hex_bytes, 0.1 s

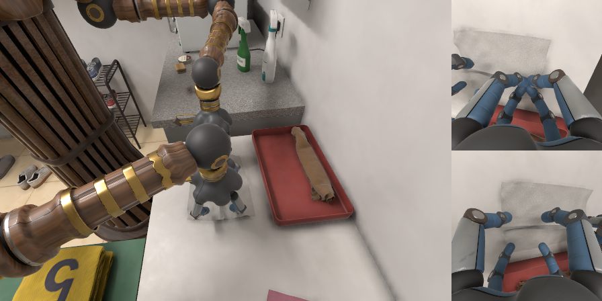R -50 541 320, -2 97 23, 64 -16 75, 90, tips 0 -55 179, 54 0 179, 0 55 179, -55 0 179. L -61 551 482, 2 97 -23, -77 16 62, 5, tips 0 15 174, 8 2 171, 1 -10 172, -10 -2 172. Base. Camera 1419, -4 74 68, 100 5 0

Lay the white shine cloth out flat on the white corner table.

80380D8148008008008A2800800800800800800800800800800800800800800800800800800FFF800800800800800800800800800800800800800800800
